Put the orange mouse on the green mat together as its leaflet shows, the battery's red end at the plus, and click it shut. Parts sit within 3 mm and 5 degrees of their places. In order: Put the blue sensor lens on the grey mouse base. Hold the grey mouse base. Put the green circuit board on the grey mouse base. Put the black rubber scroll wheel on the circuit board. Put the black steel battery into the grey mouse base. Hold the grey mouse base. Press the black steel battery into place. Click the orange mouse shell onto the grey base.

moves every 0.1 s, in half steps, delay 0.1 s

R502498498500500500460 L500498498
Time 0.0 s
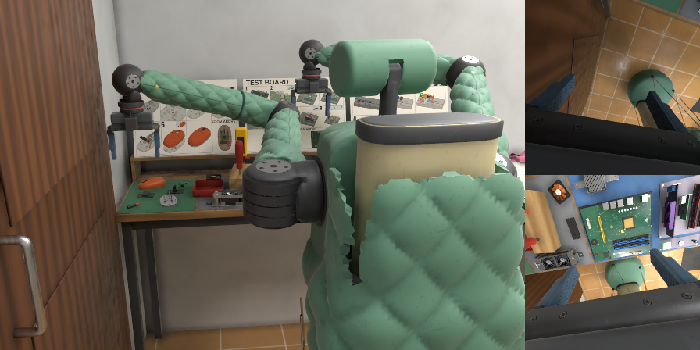C518 R543577660500600500599500513110e662538622 L408589572500600500599500513110e516571620

R508500497500504500460 L503498490
R520506497500508500460 L509498479
R542514497500516500460 L516496465
R568524497500528500460 L523496450
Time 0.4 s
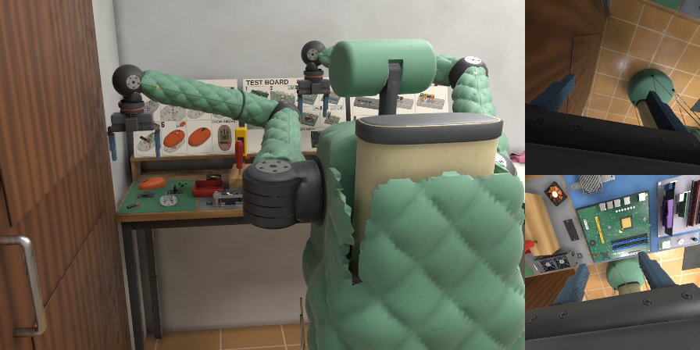C518 R545579660500600500600500508070e664538621 L409590569500600500599500513110e516570620

R590532496500536500460e573524481 L528496442
R600536497500540500479e582522472 L530496440
R604538497500542500500e586526468 L528496438
R602538497500542500500e582532468 L526498438
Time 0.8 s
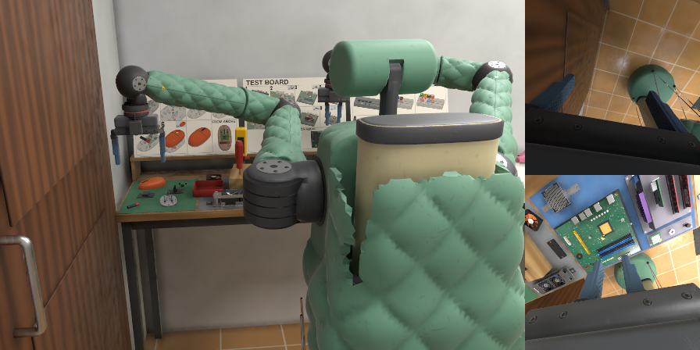C518 R568588659500600500597500476028e686543614 L416589555500600500599500513110e516567619

R600538497500542500500e576532467 L526500438
R602540497500544500500e576534463 L526500438
R602538497500542500500e573532459 L524498440
R604540497500542498500 L524498438
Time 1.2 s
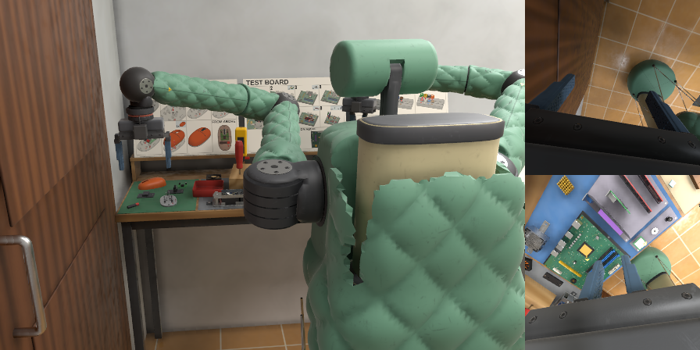C518 R591597659499600500584501447028e705549603 L422589542500600500599500513110e514563619

R602538497500542498500 L520500446
R600540495500544500500 L513500461
R600538497500544500500e563532450 L507500479
R602538497500542498500e558530448 L501498492
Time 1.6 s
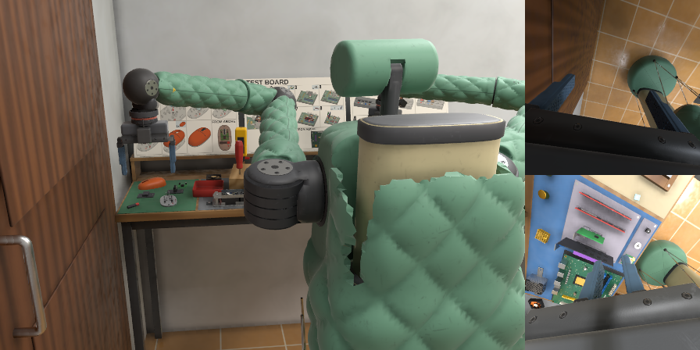C518 R611606659500600500565500424028e717555595 L426589534500600500599500513110e512559618

R596544497500540498500e553532450
R590556496500538500500 L498500496
R572570497500530500500
R552588498500522498500
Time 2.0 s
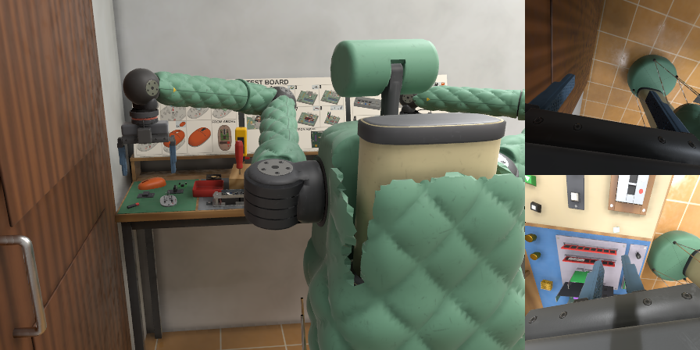C518 R634620658499600500538500408028e732564580 L426589533500600500599500513110e511559618

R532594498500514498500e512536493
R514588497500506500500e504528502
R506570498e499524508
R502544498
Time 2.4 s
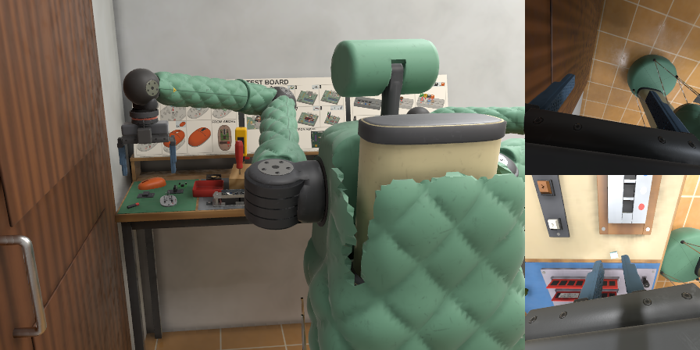C518 R639638658500600499532499405028e735570578 L426589534500600500599500513110e511559618

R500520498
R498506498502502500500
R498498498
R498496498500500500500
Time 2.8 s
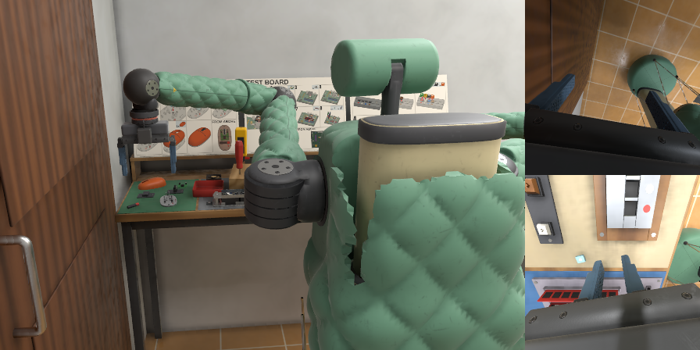C518 R639643658500600500531500405028e735572578 L426589533500600500599500513110e511559618

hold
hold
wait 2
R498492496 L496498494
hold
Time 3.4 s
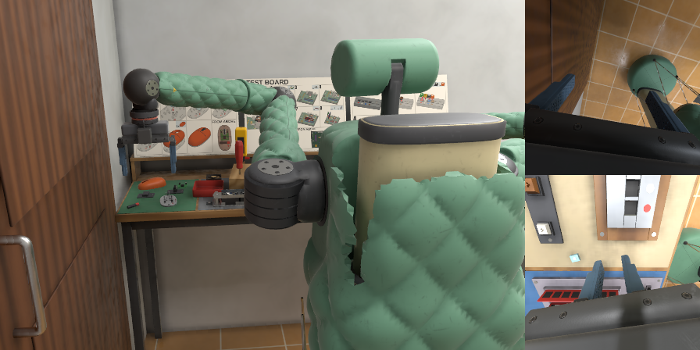C518 R639643659500600500531500405028e735572578 L426589533500600500599500513110e512559618

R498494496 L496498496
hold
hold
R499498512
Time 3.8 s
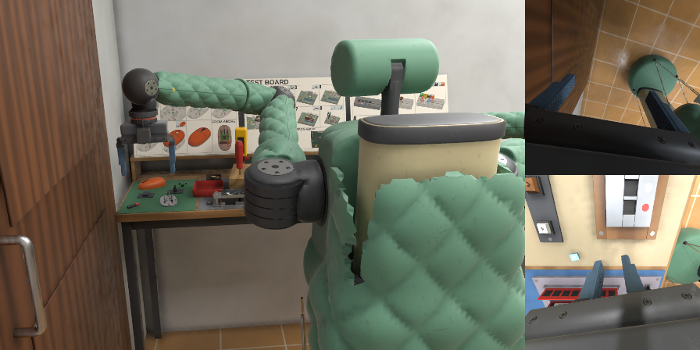C518 R639642658500600500531500405028e735572578 L425589533500600500599500513110e511559618

R500498530
R500496550
R500498564e467494542
R502502556
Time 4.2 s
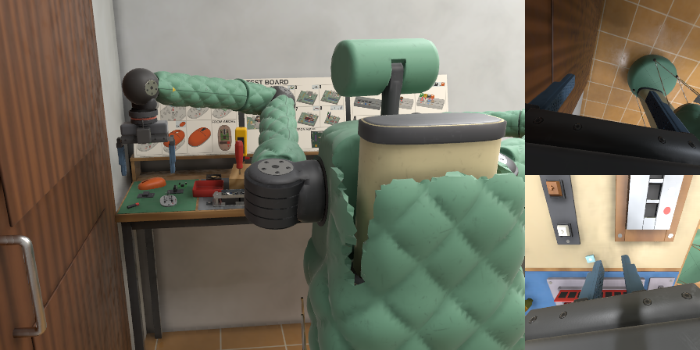C518 R639643669500600499531499405028e731571583 L425589533500600500599500513110e511559618

R501506540
R499512520
R498516504
R500514498
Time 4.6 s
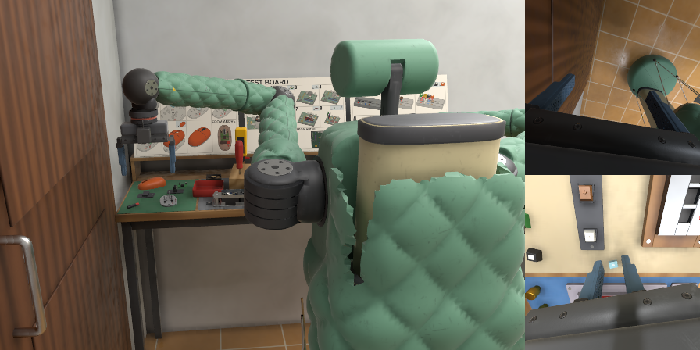C518 R639645675500600499531499405028e729572586 L425589533500600500599500513110e511559618

R500508498
R498502498
hold
hold
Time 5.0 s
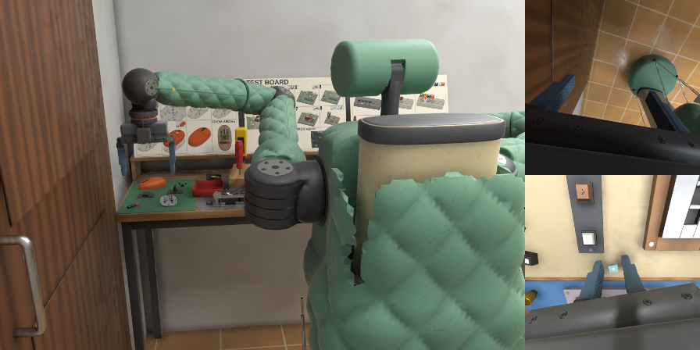C518 R639648675500600500531500405028e729573587 L425589533500600500599500513110e511559618

R498496498502500500479
hold
R500496498
hold
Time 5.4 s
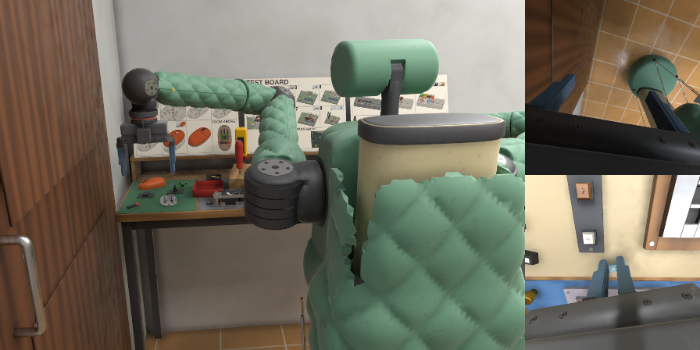C518 R639648675500600500531500405013e729573586 L425589533500600500599500513110e511559618

hold
hold
R498494498 L498496496
R498488498e491492511 L498490496e512510503
R498480498e491482511 L498484498e514502503
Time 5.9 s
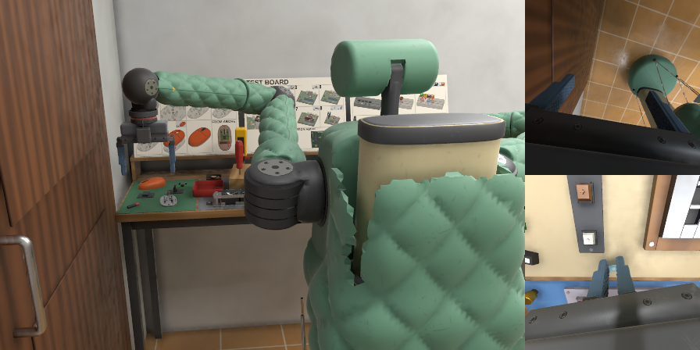C518 R639647675500600500531500405013e729573586 L425589533500600500599500513110e511559618

R498472498e493476511 L498476498e516490503
R500468496e493472511 L498468496e516482503
R500458496e493464511 L498460496e514476503
R498452498e493460511 L498454496e516472501
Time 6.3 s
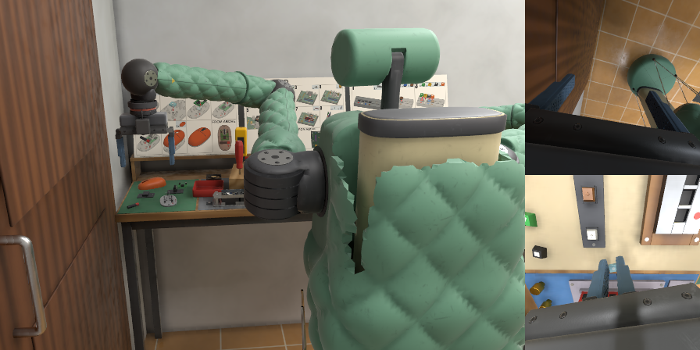C518 R640641675500600500531500405013e729567586 L425583533500600500599500513110e511553618

R498444498e493462511 L498446498e516466501
R498448498e493462511 L498450498e516468501
R500450498e493458511 L498454496e516470503
R498452498e493460511 L498456496e516472503
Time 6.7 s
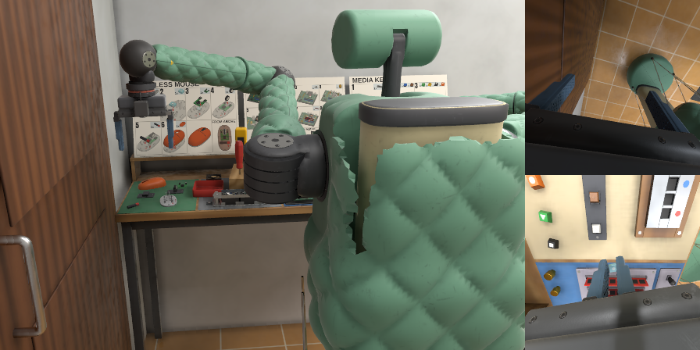C518 R639630675500600500531500405013e729557586 L425572533500600500599500513110e511543618

R498452498e493460511 L498454498e516470503
R498452496e491458511 L498454496e516472503
R500454498e493460511 L498456496e516472503
R498454498e491462511 L498458496e516474503
